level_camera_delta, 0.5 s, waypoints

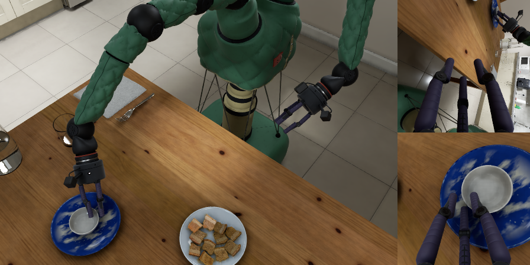R -290 957 484, 18 67 -72, -95 -8 -31, 27. L 268 879 752, -76 52 -38, -40 -84 -36, 40. Camera 1000, 0 78 63, 100 0 0

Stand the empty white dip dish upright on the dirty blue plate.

R491428539500500500500 L500500500
